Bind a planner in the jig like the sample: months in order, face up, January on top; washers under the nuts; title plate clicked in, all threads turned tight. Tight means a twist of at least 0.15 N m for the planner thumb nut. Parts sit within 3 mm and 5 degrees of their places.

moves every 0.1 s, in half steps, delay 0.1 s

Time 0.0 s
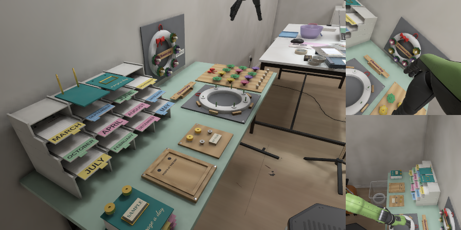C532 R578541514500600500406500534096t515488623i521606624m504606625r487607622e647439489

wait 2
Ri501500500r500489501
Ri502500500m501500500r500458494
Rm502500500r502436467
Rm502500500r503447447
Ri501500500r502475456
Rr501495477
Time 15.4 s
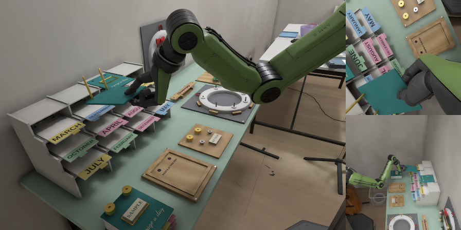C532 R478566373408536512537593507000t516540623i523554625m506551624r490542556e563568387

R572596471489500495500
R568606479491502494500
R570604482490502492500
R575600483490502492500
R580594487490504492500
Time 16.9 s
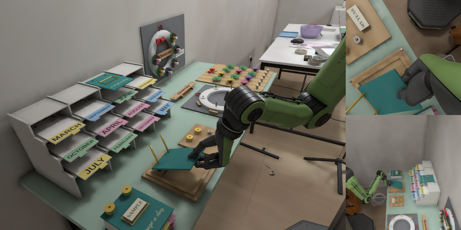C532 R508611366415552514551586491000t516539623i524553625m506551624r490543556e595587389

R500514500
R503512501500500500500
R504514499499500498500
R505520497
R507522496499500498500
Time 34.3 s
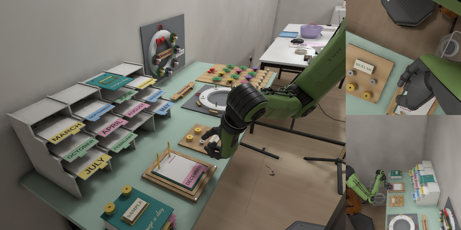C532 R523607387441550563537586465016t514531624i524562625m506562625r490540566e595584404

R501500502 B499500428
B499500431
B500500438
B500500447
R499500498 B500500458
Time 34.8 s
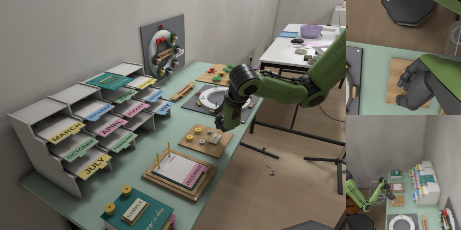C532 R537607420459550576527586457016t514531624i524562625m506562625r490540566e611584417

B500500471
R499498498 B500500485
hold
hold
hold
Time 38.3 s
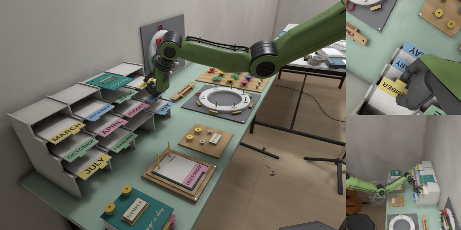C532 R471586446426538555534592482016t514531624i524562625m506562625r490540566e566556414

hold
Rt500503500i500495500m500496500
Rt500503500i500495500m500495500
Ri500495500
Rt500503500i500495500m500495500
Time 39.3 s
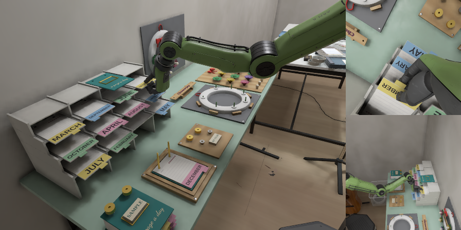C532 R471585446426538555534592482000t515539624i524553625m506552625r490541565e566556414

Rt510550459r500500497
R507486496501500502500t510550459i491468480m497472479r500500497
R517464489502498503500t510549460
R539460476505498504500r500500497
R573474458
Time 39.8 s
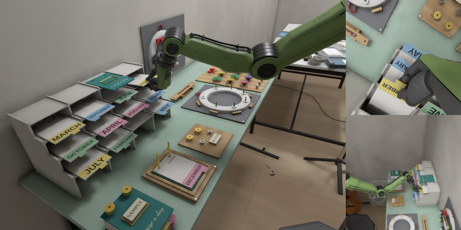C532 R477579442424535555532594485000t515540623i524552625m506552625r490541560e570559416

R596484446501500502500i491469481r500501497
R606478439
R611488450497510502500
R613516475492524506500r500501498
R615538493490534507500
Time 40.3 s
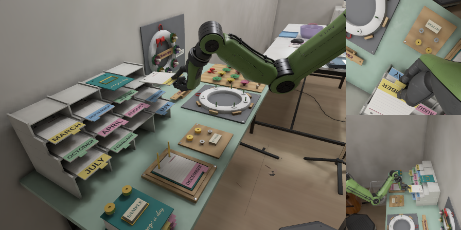C532 R504577431428534560528594480000t515540623i524552625m506552625r490542557e588574418

R617544499487540506500
R608538500488538508500
R588528499492530506500
R558518497495520503500
R526510499
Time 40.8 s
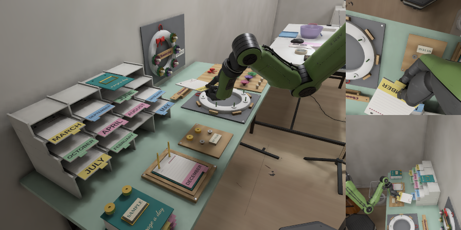C532 R530586431446536576514593466000t515540623i524552625m506552625r490542556e607580424

hold
hold
hold
B500500503
B500500513
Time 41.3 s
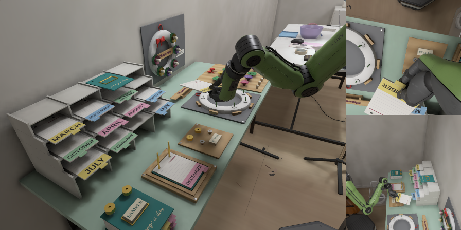C532 R531587431446536576514593466000t515540623i524552625m506552625r490542556e607580424

B500500528
R498498497 B500500543
B500500554
R499500498500500500500 B500500562
R499500498 B500500568
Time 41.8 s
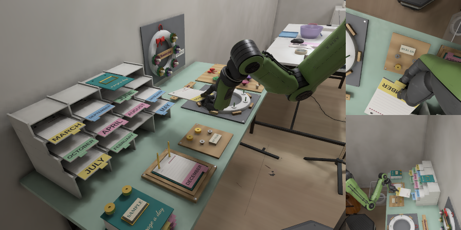C532 R517587405432537564521593469000t515540623i524552625m506552625r490542556e595580415

B500500572
B500500572
B500500569
B500500562
B500500553
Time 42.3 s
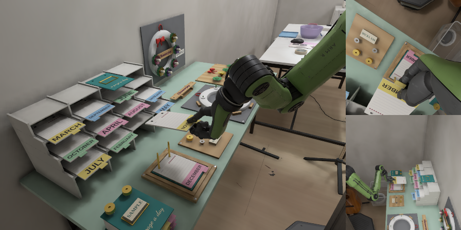C532 R508587371419537546528593475000t515540623i524552625m506552625r490542556e580580397

R501500502 B500500542
B500500529
R501500502 B500500514
R502500503
hold
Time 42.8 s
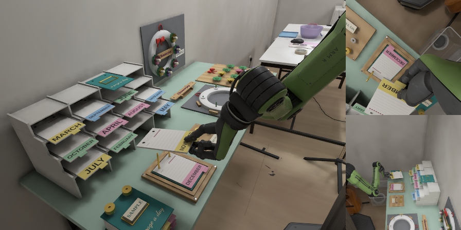C532 R507587357415537538530593478000t515540623i524552625m506552625r490542556e576580390

R500498500
hold
hold
hold
R502502503500502500500
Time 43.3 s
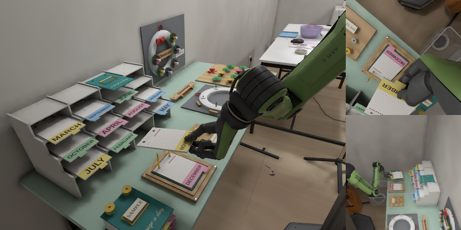C532 R507587357415537539530593477000t515540623i524552625m506552625r490542556e576580390

R509516513501510497500
R515530526499518496500
R517534529501520497500
R515528526501516497500i491469480m497472480r500501500
R510514515
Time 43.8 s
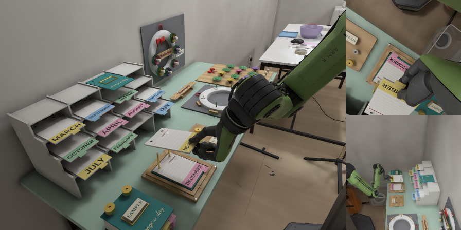C532 R511594364423539550529592473000t515540623i524552625m506552625r490543556e579580394

R503504505500504500500
hold
hold
R501522497502504492500
R501544494503506483500
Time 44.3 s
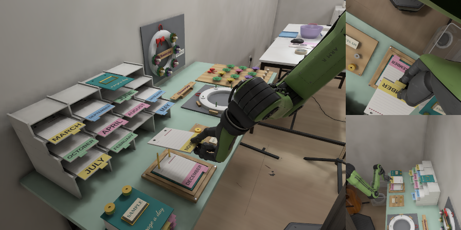C532 R511596364425541552531591473000t515540623i524552625m506552625r490543556e579580393

R501540494504504485500
R501528497503500491500
R500522500503500493500
R500526500501500494500
R499538498499500496500
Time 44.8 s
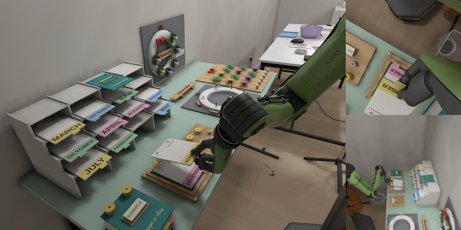C532 R511606364430547554540588474000t515540623i524552625m506552625r490543556e580582390

R502550499498500497500
R502552499498500497500
R503548501498500497500
R502528499
hold
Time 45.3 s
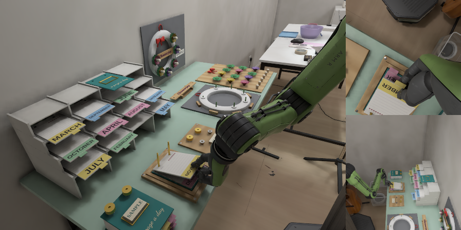C532 R511617364432550554542587473000t515540623i524552625m506552625r490543556e583583389

R501500497
hold
Rt506542473i493475486m498478486
Rt502516494i498491496m499492496
Rt500499500i500501500m500501500
Rt500498500i500502500m500502500
Rt500498500i500503500m500503500
Rt500497499i500504499m500504499
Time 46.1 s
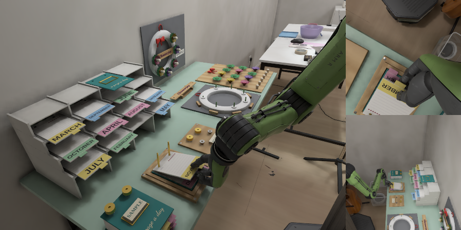C532 R511617364432550553542587473003t515537624i524555626m506555625r490543556e583583389

Rt500493500i500509499m500508499r500498504
Rt500495501i499507500m500507500r500499505
Rt500497501r500499505
R500500500r500499505
R503500498r500499505
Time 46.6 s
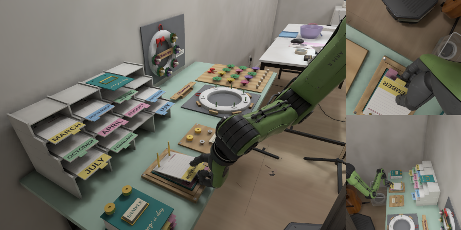C532 R511617364432550553542587473016t515531624i523563625m506562625r490542561e583583389

R516504492498500497500r500499504
R531506482497498495500
R539502476494498494500
R539490476494498494500
R515454490498496501500
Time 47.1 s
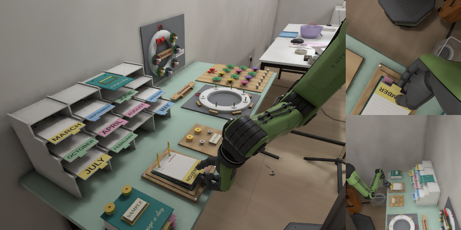C532 R518618360433554551545584470016t515531624i523563625m506562625r490541566e588585387

R482424502504494509500
R434434506508488512500
R395458505511482512500
R375472504511478509500
R374476502512478507500
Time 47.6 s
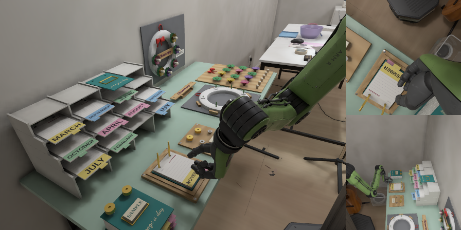C532 R499603360422544544541589482016t515531624i523563625m506562625r490541566e574580386

R374476502510478508500
R375474504510478508500
R375476504509476506500
R375478504507476507500
R382492507503480505500
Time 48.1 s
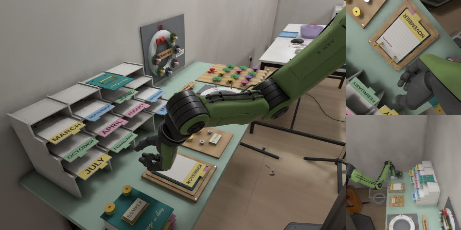C532 R467596360413537532538592497016t515531624i523563625m506562625r490541566e556568378

R390504511502486503500
R405506513500490500500
R421504512496494498500
R441502508
R458502506494498499500
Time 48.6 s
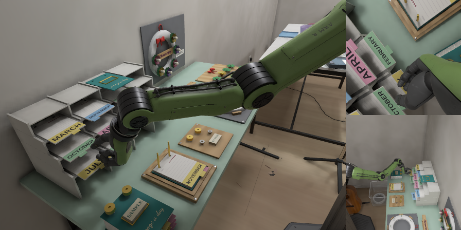C532 R440596364410536523538593500016t515531624i523563625m506562625r490541566e542551368

R470502506
R478500503497496499500
R482500502497496499500
R487500502497498499500
hold
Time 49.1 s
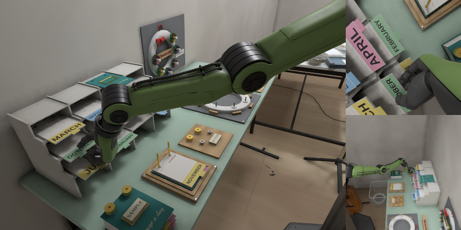C532 R434597365409538520538592498016t515531624i523563625m506562625r490541566e536540364

hold
R500500500500500500500
hold
hold
Rt500503500i500496500m500497500
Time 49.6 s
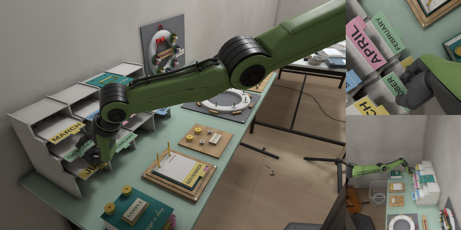C532 R433597365409538520538592498016t515531624i523563625m506562625r490541566e536539363

Rt500504500i500495500m500496500
Rt500504500i500495500m500496500
Rt500504500i500494500m500496500
Rt500504500i500495500m500496500
Rt500504500i500494500m500496500
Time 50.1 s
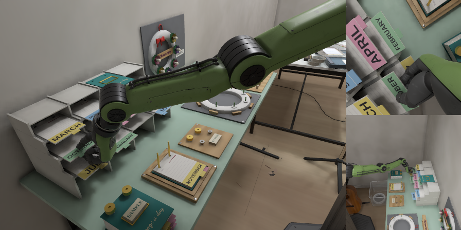C532 R433597365409538520538592498005t515537624i524556626m506557625r490541566e536539363

Rt500504500i500498499m500495500
Rt500499500i500499499m500495500
Rt501512496i499492497m500496498
Rt504535482i495480492m499486491r500500498
Rt509552463i492471485m498477483r500500497
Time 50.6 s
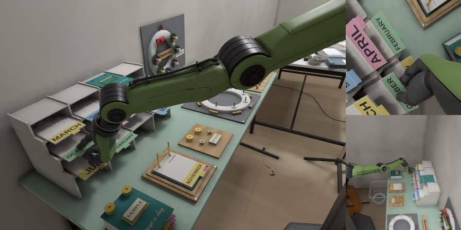C532 R433597365409538520538592498000t515538624i525553626m506553625r490541565e536539363

Rt510554456i490469481m498474480
R502498499t510554456r500500497
R505486497503500501500i490469480m498474480r500500497
R512472492506500501500t511552457
R525470483507500503500m498473480r500501497
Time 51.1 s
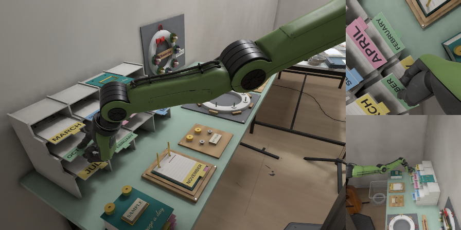C532 R435592364409536521537593500000t515540623i524552625m506552624r490541560e538544365

R541474475503500505500
R565484461
R585490451498500504500t511551458r500501497
R594486454
R595474466496500505500
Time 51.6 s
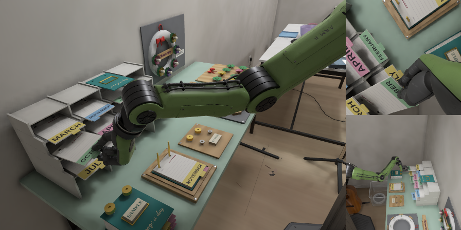C532 R453589354408533521534594501000t515541623i524552626m506553625r490542557e550563372

R600478488497502507500
R610496520500504507500
R616520538501504509500
R618540539500500507500
R619546538498500504500
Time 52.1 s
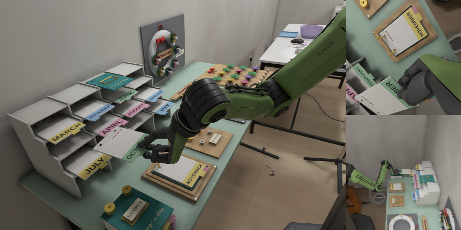C532 R487592358406527522528596499000t515541623i524552626m506553625r490542556e569576390

R623542536497498502500
R611532529496498501500
R590522524494498499500
R558512514t511551459i490468480m497472479r500501500
R523504506
